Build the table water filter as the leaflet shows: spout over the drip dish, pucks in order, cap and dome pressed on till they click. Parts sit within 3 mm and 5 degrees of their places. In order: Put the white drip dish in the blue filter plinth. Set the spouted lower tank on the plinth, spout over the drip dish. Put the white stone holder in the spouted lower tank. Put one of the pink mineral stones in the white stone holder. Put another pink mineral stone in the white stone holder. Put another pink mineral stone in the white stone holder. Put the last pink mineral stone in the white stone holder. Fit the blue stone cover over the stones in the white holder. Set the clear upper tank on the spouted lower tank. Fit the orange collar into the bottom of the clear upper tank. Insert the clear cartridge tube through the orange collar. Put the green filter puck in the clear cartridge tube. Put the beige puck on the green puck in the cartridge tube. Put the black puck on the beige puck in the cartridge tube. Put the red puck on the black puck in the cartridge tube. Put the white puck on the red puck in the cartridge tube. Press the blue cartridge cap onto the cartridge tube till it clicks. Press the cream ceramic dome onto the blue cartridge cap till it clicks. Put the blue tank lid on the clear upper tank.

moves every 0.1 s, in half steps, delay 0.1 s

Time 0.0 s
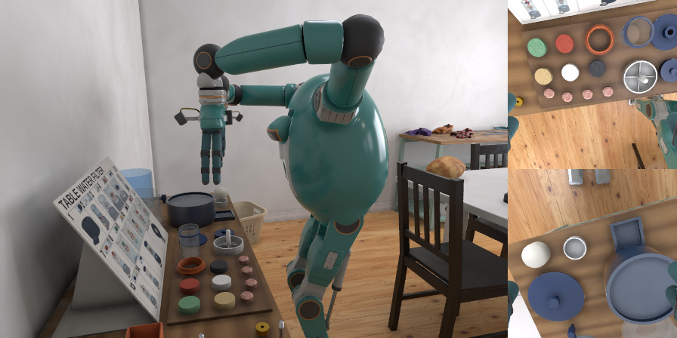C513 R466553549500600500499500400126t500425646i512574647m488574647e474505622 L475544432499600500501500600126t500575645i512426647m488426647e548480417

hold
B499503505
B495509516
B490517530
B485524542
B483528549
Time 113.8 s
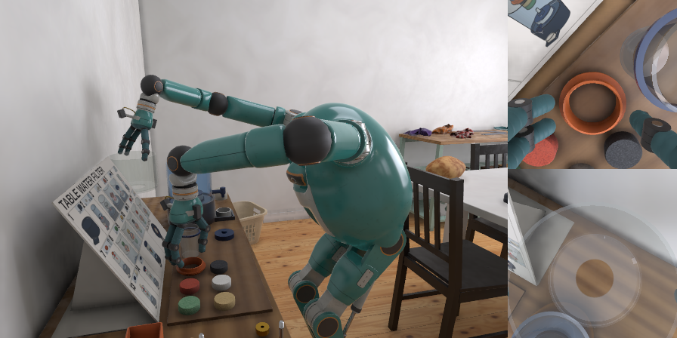C513 R398544515473593474431500572126t500419642i512579643m488579643e461510583 L457598436500600501558500581065t500542646i512459647m488460646e522525403

R533396508
R560418516497500504500e516454541
R585444522e518462570
R600476529498500501500
R607496529498500501500
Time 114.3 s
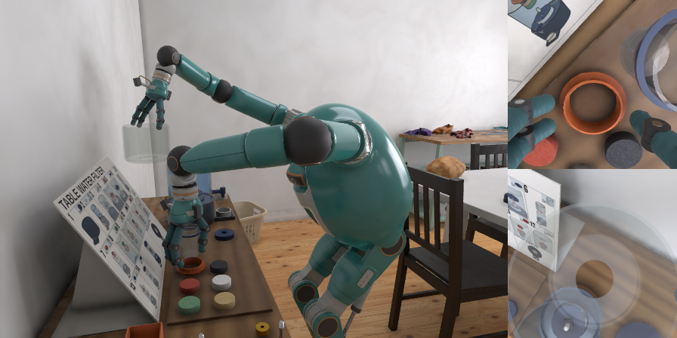C513 R416526519471591472431500572126t500419642i512579643m488579643e465500596 L457598436500600501558500581065t500542646i512459647m488460646e522525403

R608510528496500502500
R606514527e518494567
R583514522
R559512515499500498500
R536508509
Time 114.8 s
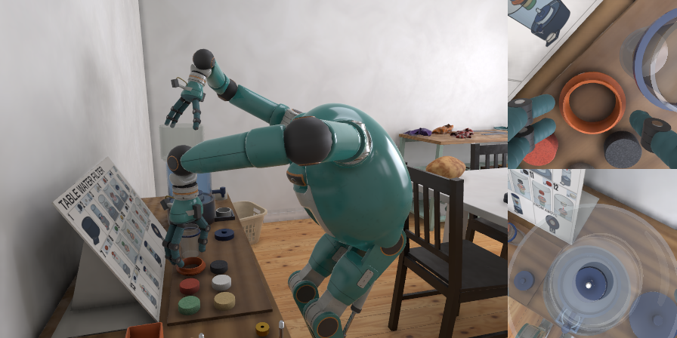C513 R440528525469590470431500572126t500419642i512579643m488579643e469499611 L457598436500600501558500581065t500542646i512459647m488460646e523525403

R521504505500498500500
hold
R503500501
hold
hold
R498496496497500499500
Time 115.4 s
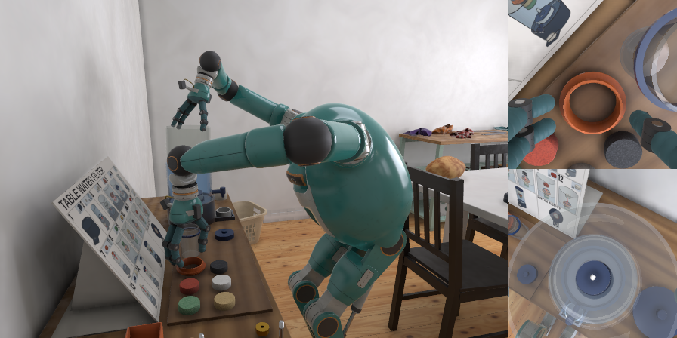C513 R442529525469590470430500572126t500419642i512579643m488579643e470499613 L457598436500600500558500581065t500542646i512459647m488460646e522525403

R496496493
R497500495497500499500
R499506498
R502508504
R504506503
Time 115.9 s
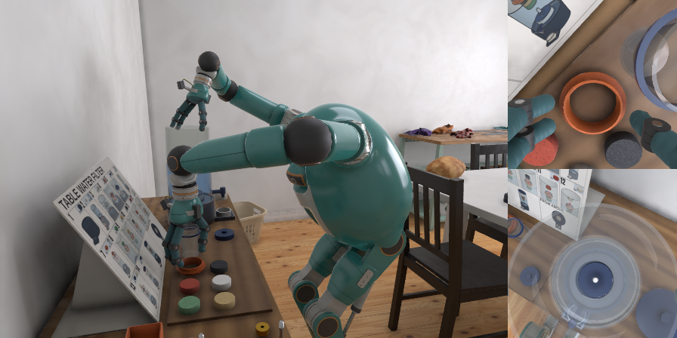C513 R442530524469590469430501572126t500419642i512579643m488579643e469500613 L457598436500600500558500581065t500542646i512459647m488460646e522525403

R500506500504500498500
R495504496506500495500
R494504492506500495500
R494504492506500495500
R497504495504500495500
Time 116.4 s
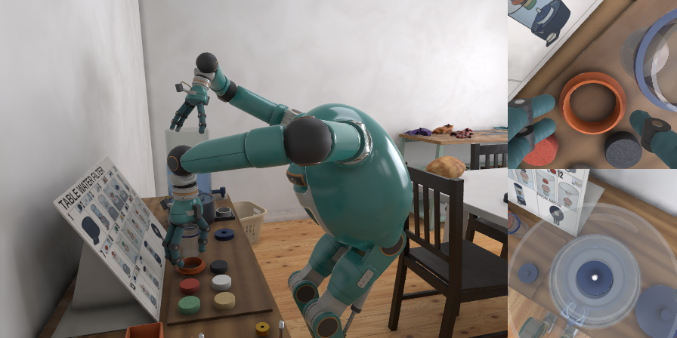C513 R441532523472592472430501572126t500419642i512579643m488579643e468500609 L457598436500600500558500581065t500542646i512459647m488460646e522525403

R499502498
R499502498
hold
R500500500
hold
Rt500513505i500490504m500490504
Rt500504502i500497501m500497501
Rt500499500i500501500m500501500
Rt500498499i500502499m500502499
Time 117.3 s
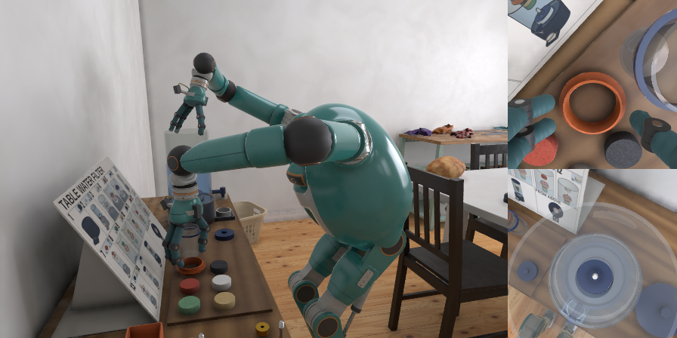C513 R441532523474593473431501572126t500417641i512580643m488580643e468501608 L457598436500600500558500581065t500542646i512459647m488460646e522525403

Rt500497498i500503498m500503498
Rt500496497i500504497m500504497
Rt500494495i500506496m500506495
R500502500t500496497m500505497
hold
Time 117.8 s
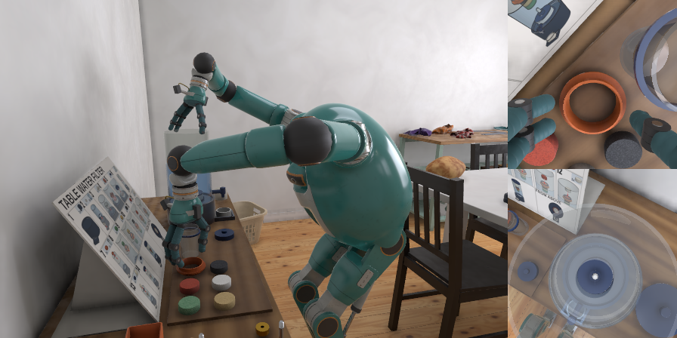C513 R441532523474593473431501572126t500412637i512586639m488587638e468501608 L457598436500600500558500581065t500542646i512459647m488460646e522525403

Ri500502499
hold
Ri500501499
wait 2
R505484513502500499500 L501502502t500497500i500502500m500502500
R509470531503500496500t500503503i500497503m500495504 L502508504t500494500i500505500m500505500
R518472558504500495500t500511507i500489507m500487508 L502520504t500498500i500502500m500502500
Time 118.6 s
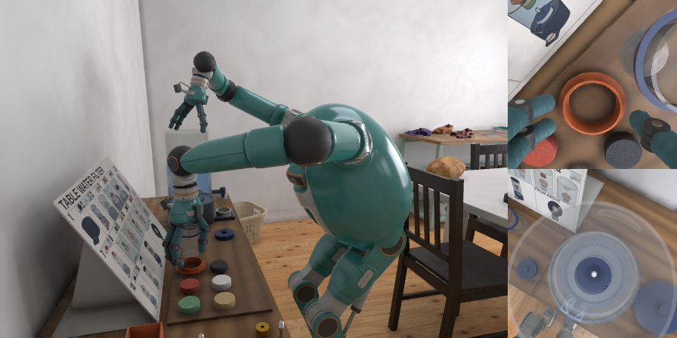C513 R442529526475593474431501572126t500411637i512588638m488587639e469500610 L457598436500600501558500581061t500539646i512461647m488461647e522526403

R523486580506500495500t500512508i500488508m500487508 L501530502497502499500t500497500i500504500m500503500
R528502589507500492500t500513506i500487506m500486505e530500568 L500522500t500495500i500505500m500505500
R527518587509500491500t500510503i500488503m500487502 L500508500500500500500
R525538579509500491500t500508502i500489502m500489501 Lt500499500i500501500m500501500
R521556568509500491500t500504500i500487500m500488500 Lt500496499i500503499m500503499
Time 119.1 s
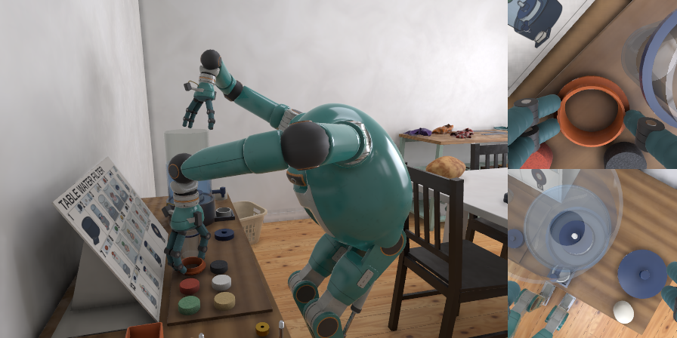C513 R449532548481596480431501572121t500429646i512569647m488566647e476501627 L457603436500600500559500581055t500536646i512465647m488464647e521527403

R516570557509500491500t500503500i500488500m500488500 Lt500492498i500506499m500506499
R514578549509500491500t500507500i500488500m500488500 Lt500489498i500508499m500508499
R513582543508500494500t500510500i500488500m500488500
R514584540508500494500t500510500i500488500m500488500 Li500509498m500509499
R514584540507500492500t500509499i500488500m500488500
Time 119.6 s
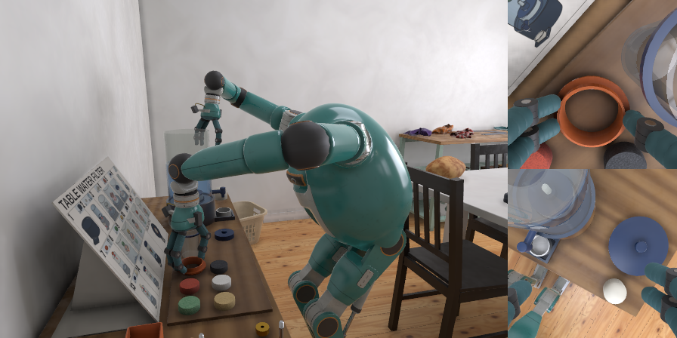C513 R453553562487598488431500572091t500440646i512549647m488548647e481509639 L457603436500600500559500581054t500535645i512465647m488464647e522527403

R512584541507500492500t500509499i500495500m500495500e520520530
R513582543508500494500t500509500i500495500m500496500e520516526
R513582543508500494500t500510500i500496500
R512584541507500492500t500510500
R514584540505500493500t500501500m500497500
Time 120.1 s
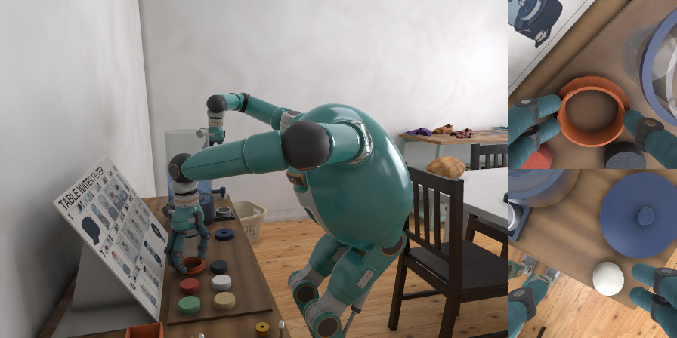C513 R457576573495600494431500572069t500455645i512541647m488541647e486515646 L457603436500600500559500581054t500535645i512465647m488464647e522527403

R514584540506500495500t500503500i500494500m500494500
R514580540508500494500t500501500i500499500m500499500
R511568535506500495500t500506500i500497500m500498500
R506552526504500495500t500503500i500502500m500502500
R505528513m500502500
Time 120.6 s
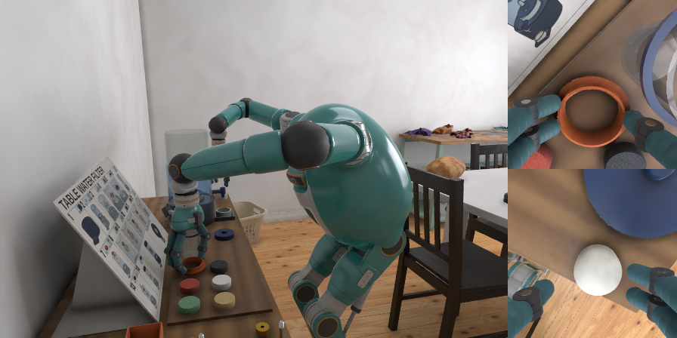C513 R460595583500600500431500572062t500459646i512538647m488538647e489521650 L457603436500600500559500581054t500535645i512465647m488464647e522527403

hold
R500500500
hold
L500496500
L500474500500496500500
L500446500500492500500
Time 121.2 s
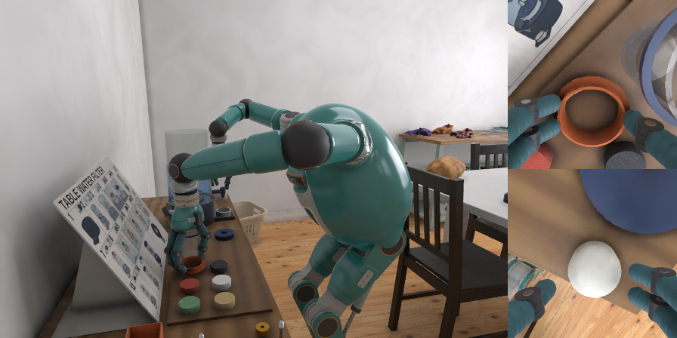C513 R461596583500600500431500572063t500459646i512539647m488539647e489521650 L457601436500600500558500581054t500535645i512465647m488464647e522527403

L500418500500488500500
L498400505500486500500
L494396519500484500500e498460510
L491402536500482500500e485458519
L489410557501482502500
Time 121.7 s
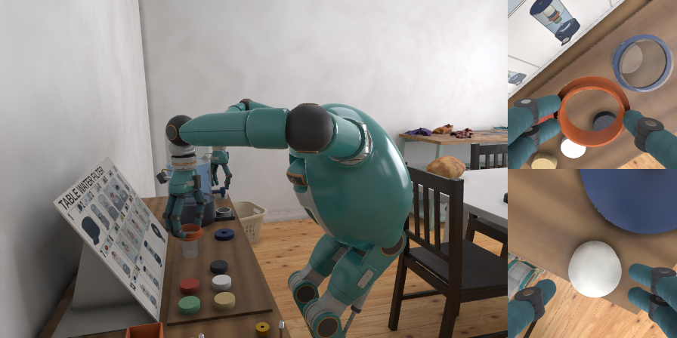C513 R461596583500600500431500572063t500459646i512539647m488539647e489521650 L456575440499600500546500589054t500535645i512465647m488464647e522517405

L487420572502480504500
L485424577502480504500
L484426578503480501500
L485424580504480503500
L485424580502478504500
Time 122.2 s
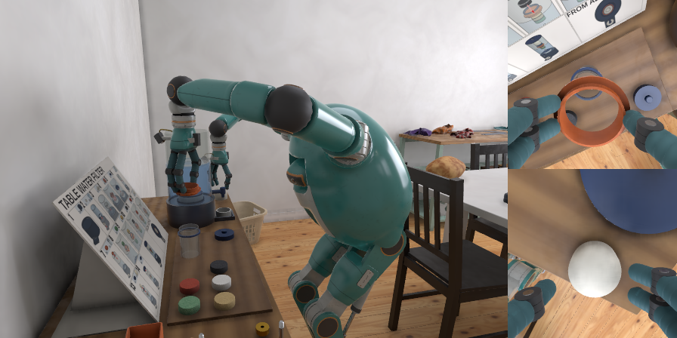C513 R461596583500600500431500572063t500459646i512539647m488539647e489521650 L453554460497600502529499596054t500535645i512465647m488464647e513509414

L486424579502480504500e467458550
L485426577502480504500
L485426577502480504500
L485426577500480504500
L486424582500480504500
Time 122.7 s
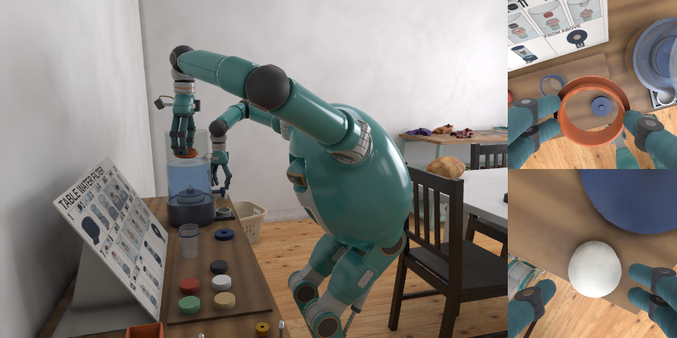C513 R461596583500600500431500572063t500459646i512539647m488539647e488521650 L449534481493600502510499599054t500535645i512465647m488464647e504498430

L486428582502478504500
L484442587502478504500
L482458597503480501500e478466594
L481478604502480499500
L479496605504480498500
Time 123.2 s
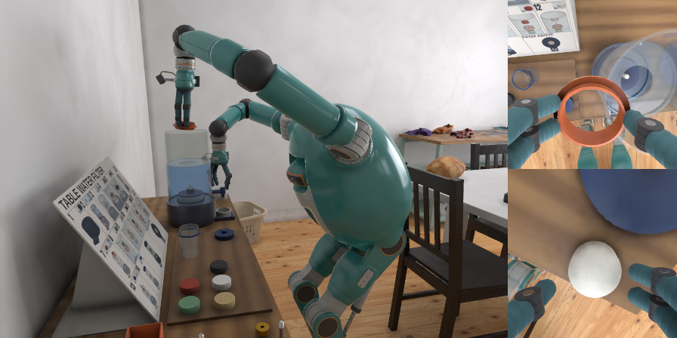C513 R461596583500600500431500572063t500459646i512539647m488539647e488521650 L445520506492600502491497600054t500535645i512465647m488464647e497489454

L481524595503482496500
L483552576502484495500
L489580544498490492500
L495596516496498488500
L498590501497500490500
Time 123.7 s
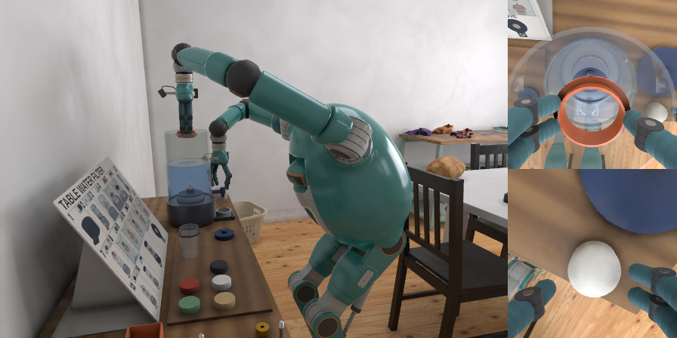C513 R461596583500600500431500572063t500459646i512539647m488539647e489521650 L442536523499600500479499598054t500535645i512465647m488464647e490497469

L500570500498500492500
L500536500
L500512500
hold
hold
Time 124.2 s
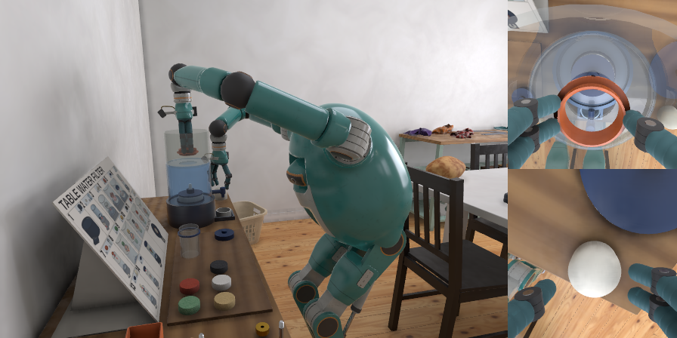C513 R461596583500600500431500572063t500459646i512539647m488539647e489521650 L442546523503600500479501598054t500535645i512465647m488464647e488501468

L500518500
L499536498
L499540498
L499534498
L502520499
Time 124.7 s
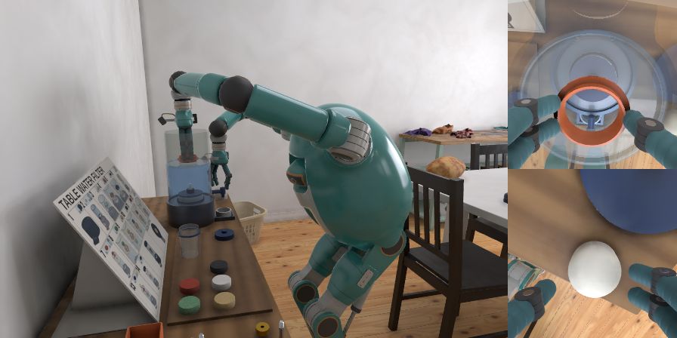C513 R461596583500600500431500572063t500459646i512539647m488539647e489521650 L442553523503600500479501598054t500535645i512465647m488464647e487505466

L502508499
L500504500
L500504500
hold
hold
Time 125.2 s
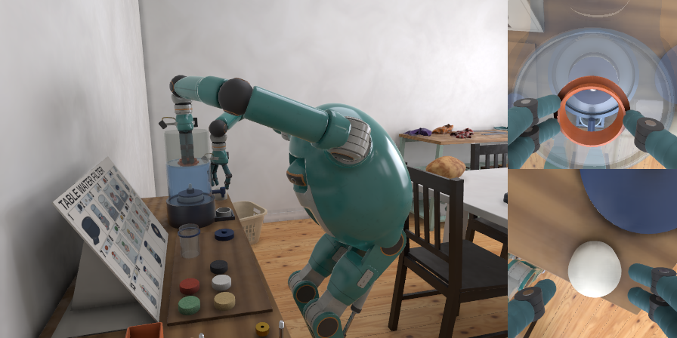C513 R461596583500600500431500572063t500459646i512539647m488539647e489521650 L442554523503600500479501598054t500536645i512465647m488464647e487505465

Lt500495499i500504499m500505499
Lt500501500i500501500m500501500
Lt500502500i500498500m500498500
Lt500503500i500497500m500497500
Li500496500m500496500
Lt500502500i500498500m500498500
hold
Lt500501500
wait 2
L500476500
L500446500500500504500
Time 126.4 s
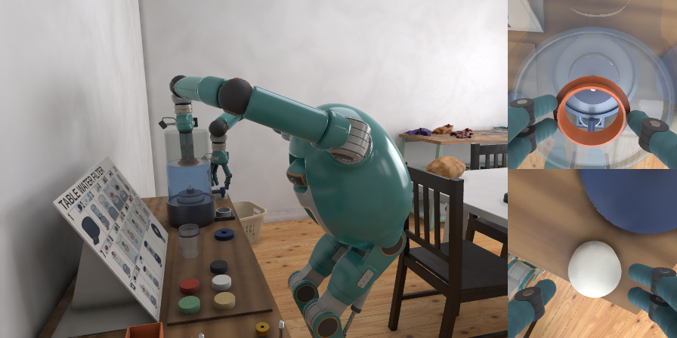C513 R461596583500600500431500572063t500459646i512539647m488539647e489521650 L442554523503600500479501598061t500539645i512461647m488461647e487504465

L501418502501500506500
L502402499503500505500
L503398489503500505500t500496500i500503500m500503500e525450510
L506406472501500506500t500498500i500502500m500502500
L510438441500500504500t500496500i500503500m500503500
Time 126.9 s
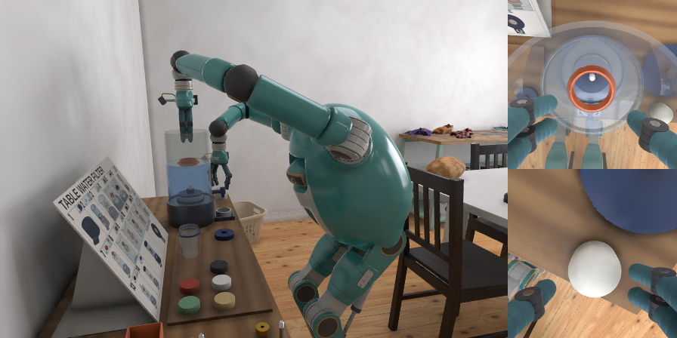C513 R461596583500600500431500572063t500459646i512539647m488539647e489521650 L442531521497600501479498598058t500538645i512463647m488462647e493493467

L515472411499500503500t500501500i500501500m500501500
L516492395t500501500
L518500394
L519508396498500501500
L517522401
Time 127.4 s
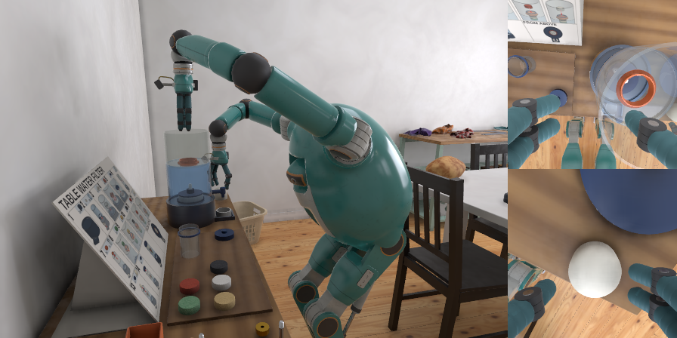C513 R461596583500600500431500572063t500459646i512539647m488539647e489521650 L446525496495600501479498598057t500538645i512464647m488464647e499492444

L515548416e531522421
L512574431499500498500e524528434
L509588444498500496500
L509592448500500496500
L508594449
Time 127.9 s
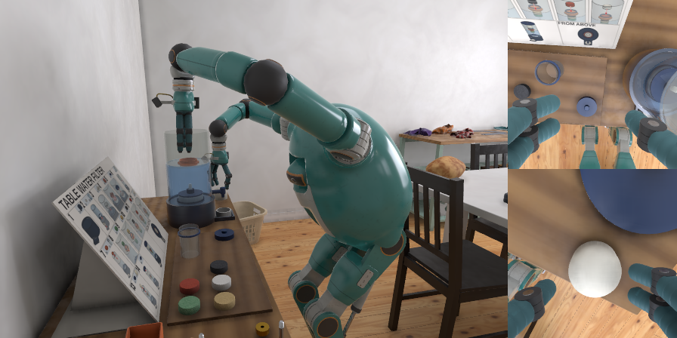C513 R461596583500600500431500572063t500459646i512539647m488539647e489521650 L449542477495600500479499598057t500538645i512464647m488464647e506501425

L508594449501500497500
L509592448500500496500
L510592450
L508592451499500498500e518536469
L508590451499500498500e519530472
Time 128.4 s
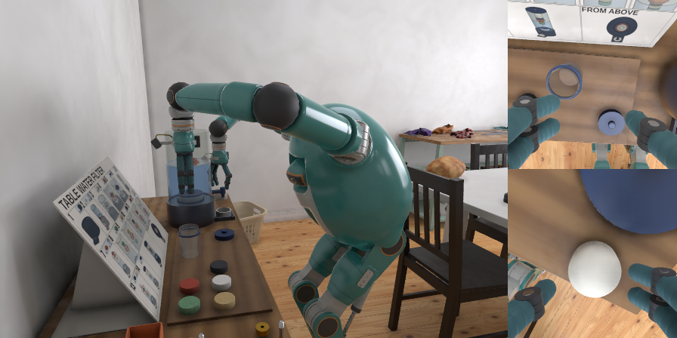C513 R461596583500600500431500572063t500459646i512539647m488539647e489521650 L452567463498600500479500598057t500538645i512464647m488464647e511513414

L508574458499500498500
L506556468499500498500
L503530483
hold
hold
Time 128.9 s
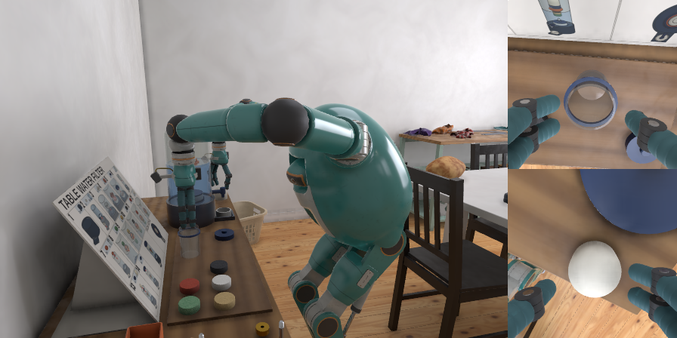C513 R461596583500600500431500572063t500459646i512539647m488539647e489521650 L453582454500600499479501598057t500538645i512464647m488464647e513517411

hold
hold
L500502500502500499500t500499500
L501508502t500496500i500503500m500503500
L501524502t500499500i500501500m500501500
L500534500m500501500
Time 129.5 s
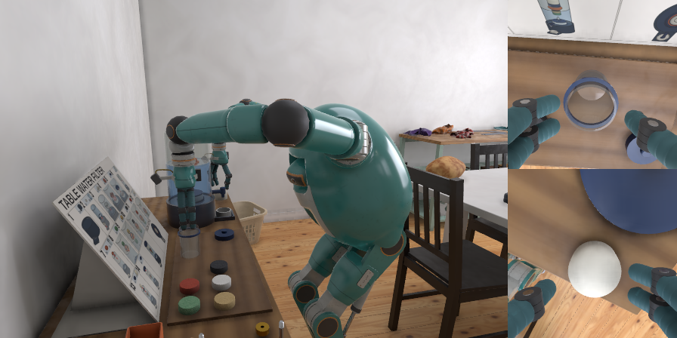C513 R461596583500600500431500572063t500459646i512539647m488539647e489521650 L453583455500600500479500598054t500536645i512465647m488465647e513518411

L500526500
hold
hold
Lt500496500i500504500m500504500
Lt500495500i500505500m500505500
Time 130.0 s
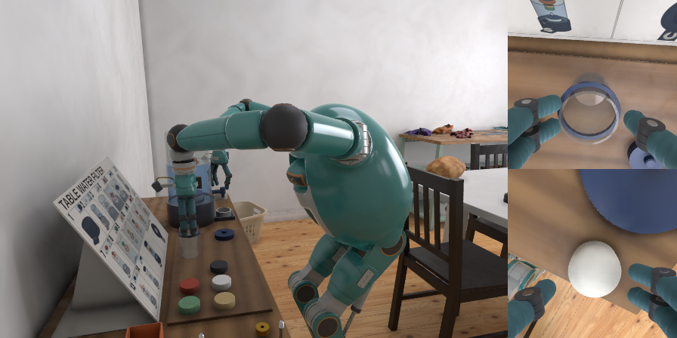C513 R461596583500600500431500572063t500459646i512539647m488539647e489521650 L453587455500600500479500598053t500536645i512466647m488465647e512520411

Lt500495500i500505500m500505500
Lt500495500i500505500m500505500
Lt500497500i500502500m500502500
Lt500493499i500505499m500505499
Lt500489497i500508498m500508498
hold
Lt500488497i500509498m500510498
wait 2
L498474505
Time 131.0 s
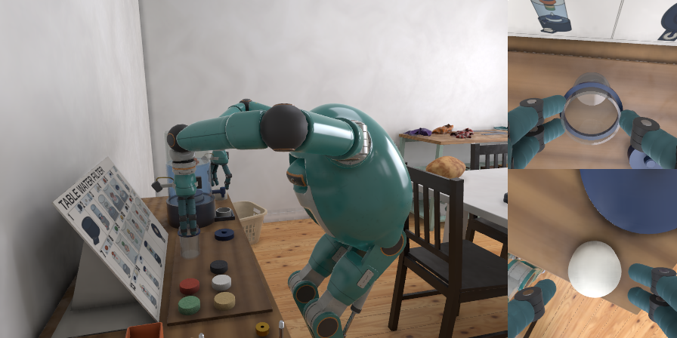C513 R461596583500600500431500572063t500459646i512539647m488539647e489521650 L453587455500600500479500598045t500531645i512470647m488469647e512520411

L498444514501500502500
L495418530501500506500
L493406539501500506500e497456517
L491398545502500508500
L492396547502500508500
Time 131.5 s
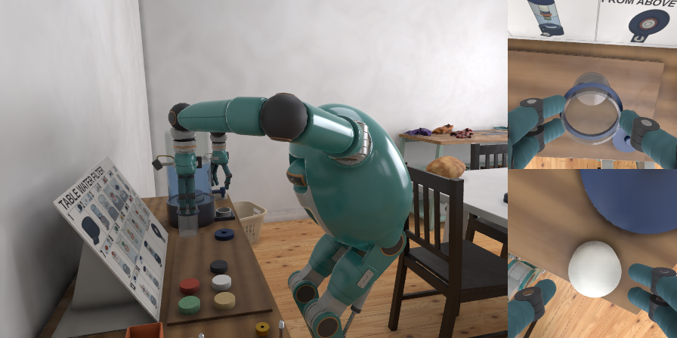C513 R461596583500600500431500572063t500459646i512539647m488539647e489521650 L452569461496600501479498598045t500531645i512470647m488469647e512511414

L494400550502500508500
L492400549502500508500
L492400549502500508500
L492398549502500508500e486452543
L492398551502500508500e488450547
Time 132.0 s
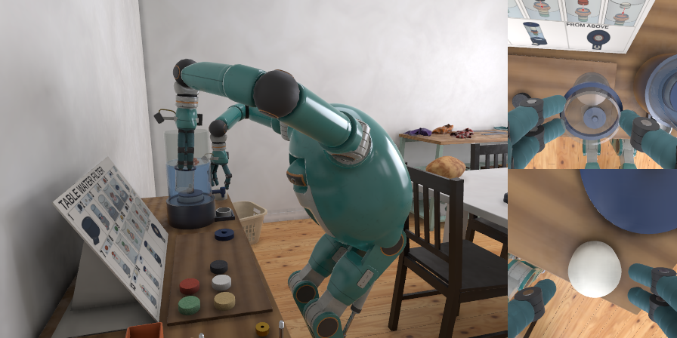C513 R461596583500600500431500572063t500459646i512539647m488539647e489521650 L450542474488599503480495598045t500531645i512470647m488469647e508500423

L492400549500500509500e488452551
L492402549500500509500e488454556
L491402552502500508500e490456559
L490404559502500508500e490456568
L489412566502500508500e489458575
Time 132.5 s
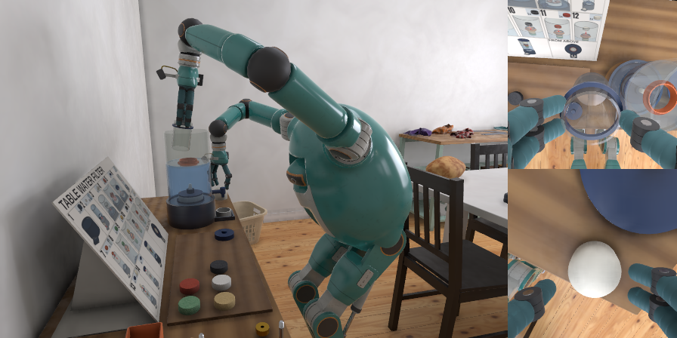C513 R461596583500600500431500572063t500459646i512539647m488539647e488521650 L448515488481598504480492598045t500531645i512470647m488469647e505487439

L488424578503502505500e487462585
L486442588505502504500
L483478599503500501500
L483512599503500496500
L485554580499500489500
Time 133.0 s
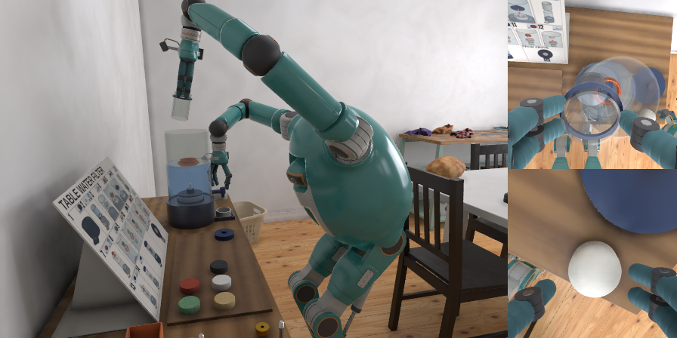C513 R461596583500600500431500572063t500459646i512539647m488539647e488521650 L444501512479598507481489598045t500531645i512470647m488469647e501482463

L488584556496500484500
L491604531494500480500
L495606516494500479500
L496592506493500481500
L498568501495500487500
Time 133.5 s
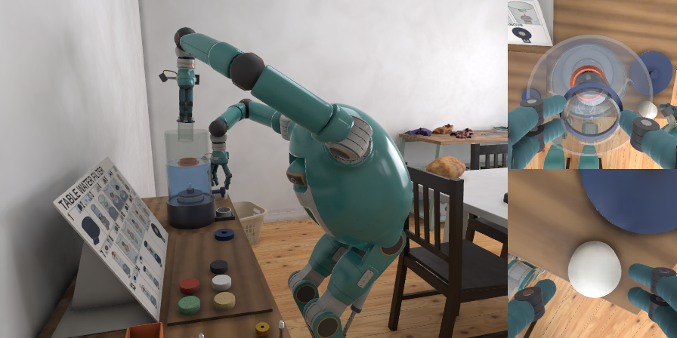C513 R461596583500600500431500572063t500459646i512539647m488539647e489521650 L442525523496600502480497598045t500531645i512470647m488469647e492493471

L500538500496500493500
hold
L502500499500500500500
hold
hold
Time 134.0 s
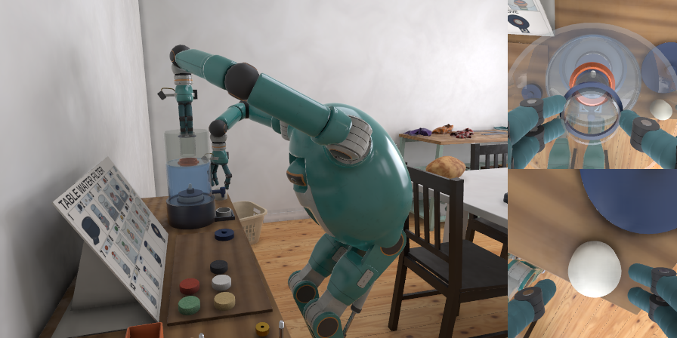C513 R461596583500600500431500572063t500459646i512539647m488539647e489521650 L442532523500600500480500598045t500531645i512470647m488469647e491495470

L498502501
L498506501
L498518501
L499528498
L500534500
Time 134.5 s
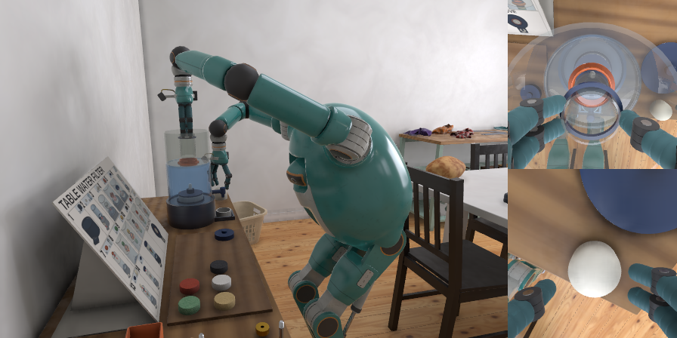C513 R461596583500600500431500572063t500459646i512539647m488539647e489521650 L442534523500600500480500598045t500531645i512470647m488469647e490497469

L500534500
L500534500
L500532500e497508490
L500532500
L500532500
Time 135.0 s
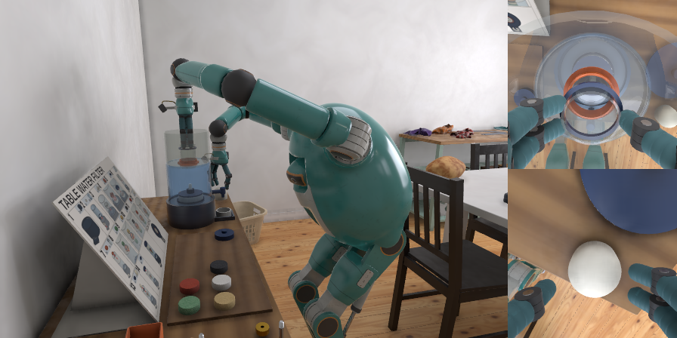C513 R461596583500600500431500572063t500459646i512539647m488539647e489521650 L442544523500600500480500598045t500531645i512470647m488469647e489500466

L500534500
L500532500
L500520500
hold
L501502502
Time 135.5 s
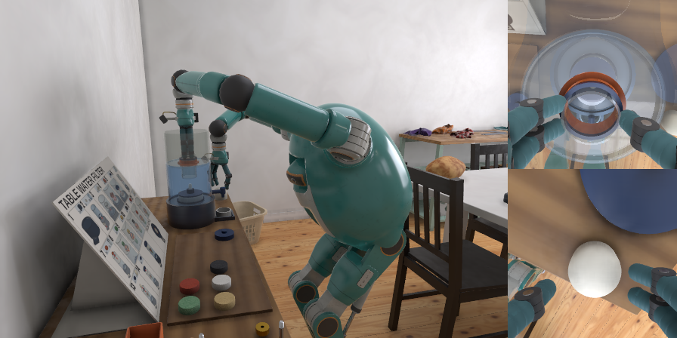C513 R461596583500600500431500572063t500459646i512539647m488539647e489521650 L442551523500600500480500598045t500531645i512470647m488469647e488503465

hold
hold
L500500500
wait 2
Lt500494499i500505499m500505499
Lt500500501i500501500m500501500
Lt500502500i500498500m500498500
Lt500502500i500497500m500497500
Lt500503499i500496500m500496500
hold
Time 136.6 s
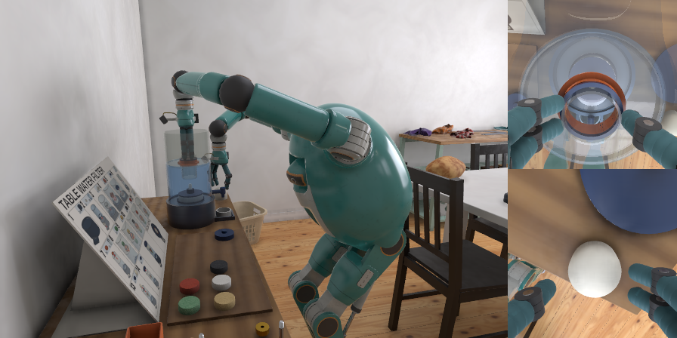C513 R461596583500600500431500572063t500459646i512539647m488539647e489521650 L442551523500600500480500598051t500534646i512467647m488466647e488503465

Lt500502500
hold
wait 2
L500474500502500504500
L500442500504500507500
L502412499503500510500
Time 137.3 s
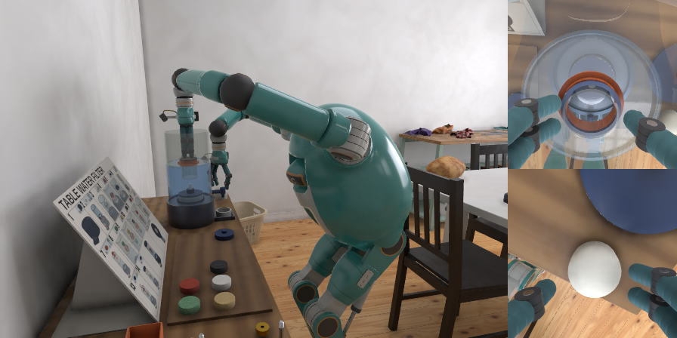C513 R461596583500600500431500572063t500459646i512539647m488539647e489521650 L442545523497600501480498598055t500536645i512465647m488464647e489501464

L503400492504498512500t500497500i500503500m500503500
L506398472505490511500
L508412446505480509500i500502500
L512444422504472507500t500496499i500503499m500503499
L517476406504466503500t500499500i500501500m500501500e533482420
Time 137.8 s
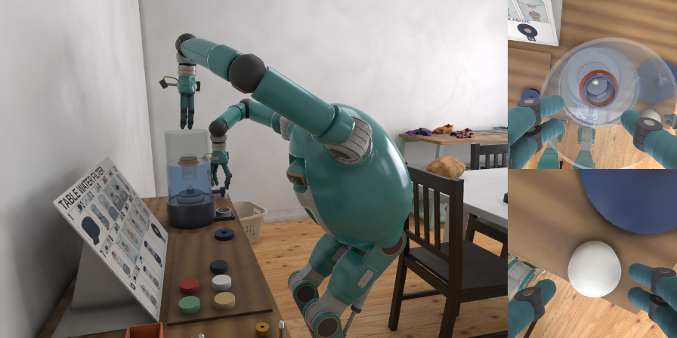C513 R461596583500600500431500572063t500459646i512539647m488539647e489521650 L444522512488599504467492594048t500533645i512468646m488467647e496490457

L518502399502462499500
L518516399501460497500t500501500i500499500
L515528402500460496500t500501500
L514536405500462496500
L516542409498462496500
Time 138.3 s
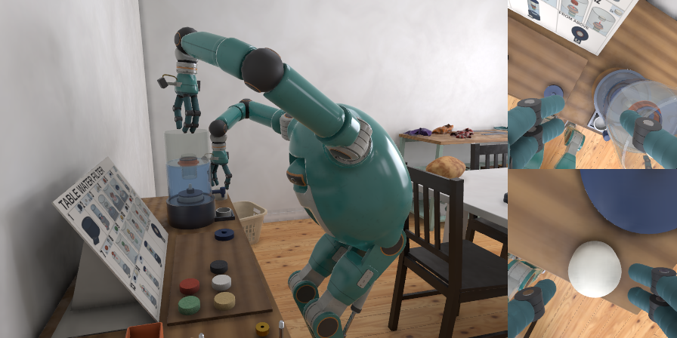C513 R461596583500600500431500572063t500459646i512539647m488539647e489521650 L448527486488599501436492576049t500533645i512468646m488468647e505492435

L516548409498462496500
L514548410500462496500e539520440
L514550410500462496500e542520442
L516548409501462497500e541520448
L516550409501462497500
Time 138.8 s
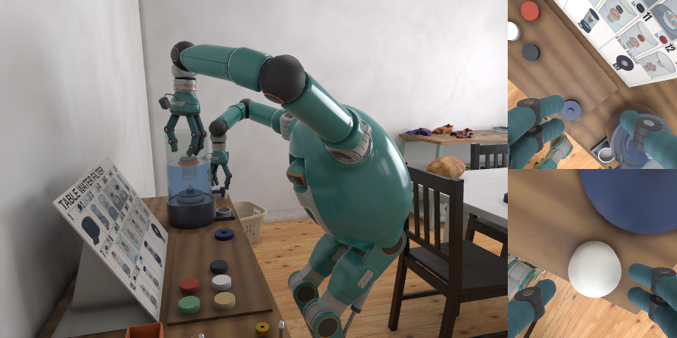C513 R461596583500600500431500572063t500459646i512539647m488539647e489521650 L452540461492600498413494549049t500533645i512468646m488468647e515498418

L516550409500462496500
L514548410500462496500
L514548410501462497500
L516550409503462496500
L516550409503462496500
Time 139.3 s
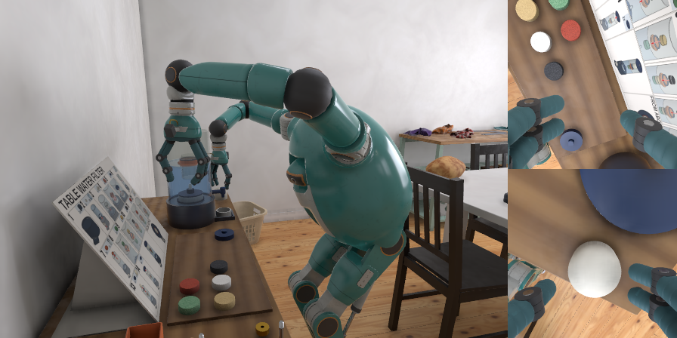C513 R461596583500600500431500572063t500459646i512539647m488539647e489521650 L456553436496600497401497515049t500533645i512468646m488468647e525505407

L515548407501462497500
L516548409502462499500e536516477
L516550409502462499500e533514481
L514550410502462499500
L516554413502460499500
